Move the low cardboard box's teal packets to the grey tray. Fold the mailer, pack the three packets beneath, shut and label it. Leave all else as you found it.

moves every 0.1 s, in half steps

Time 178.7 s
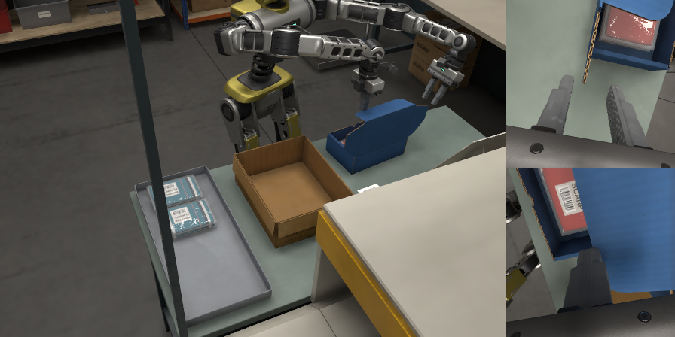C541 R589740608501600499547499412000e521672592 L651743622463591480452500588034e629697691

R434448485505500493500e423460461
R437472461511500483500e400482446
R444494445517500473535e384510438
R449502436517500468500
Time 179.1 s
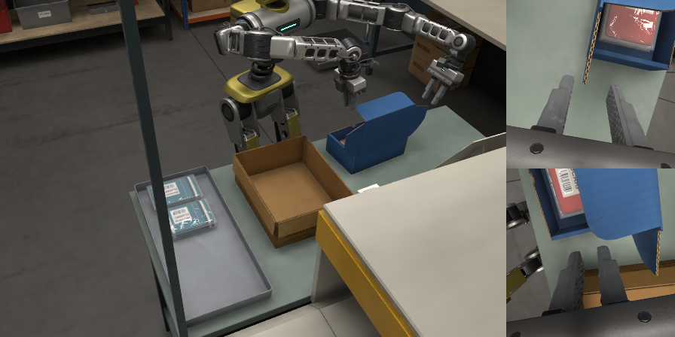C541 R576735599517598509547500412030e500669581 L651743622463591480452500588034e629697691

R452506435517500468500
R458508436517500468500
R472518433515500472500
R501540428
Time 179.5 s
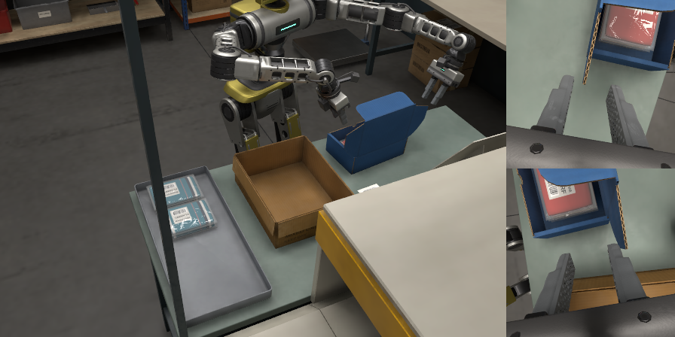C541 R568738584538591519547499412035e477679573 L650743622463591480452500588034e629697691

R518546434e515528494
R515528465
R504506491500500500500
hold
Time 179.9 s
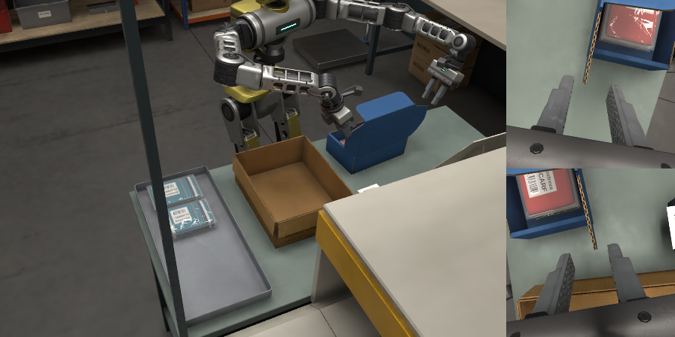C541 R571743578538591520547500412035e479683573 L651743622463591480452500588034e629697691

hold
hold
hold
R503500501
hold
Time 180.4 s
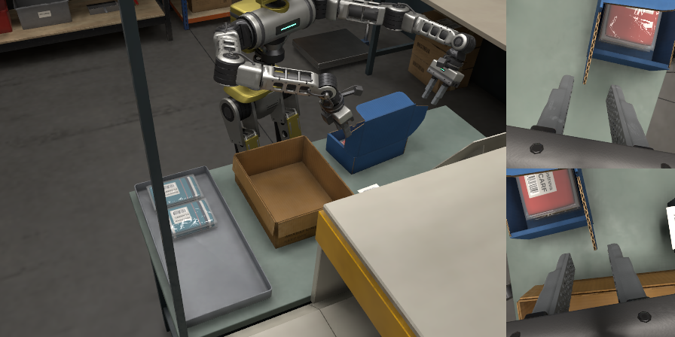C541 R571743578538591520547500412035e479683573 L651743622463591480452500588034e629697691

hold
hold
R509520500505500497500 L495520491501500506500
R517540502510500493500 L491542482499500512500
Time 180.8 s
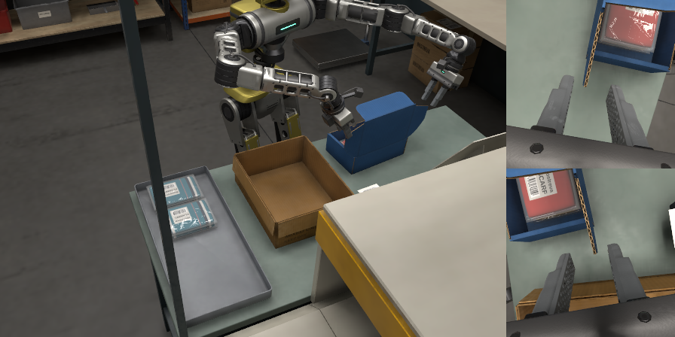C541 R572746578539589522547501412035e480684572 L650746620460589480452498588034e628698689

R521548505509498495500 L485550481500500509500
R520540508504498498495 L482542487499500503495
R511524508 L488524495500500500500
R504508503 L497508499500500500495
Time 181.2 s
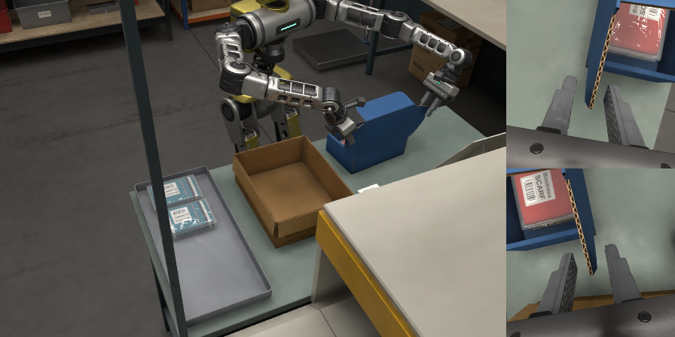C541 R576753579540588525548503412030e483690572 L647753618458588480452497588025e626702686

R500502500500502500495
L500498500500500500495
R500500500500500500495
L500500500500500500495
